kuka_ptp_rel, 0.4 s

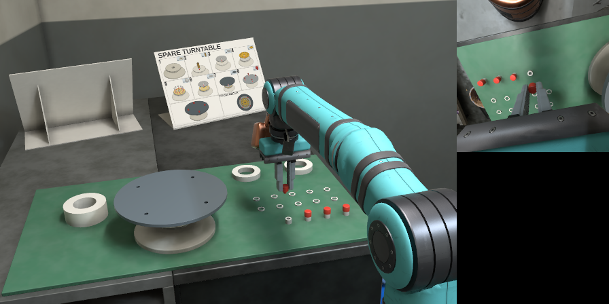R joints 8 2 89 0 88 0, 675 -87 117, 0 0 -100, 15 99 0, 15. Camera -316 416 701, 86 -31 -41, -37 -93 -5

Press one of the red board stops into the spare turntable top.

PTP_REL {A1 -6.99, A2 3.54, A3 -6.38, A4 -0.02, A5 2.84, A6 6.99}
GRIP(0.0)
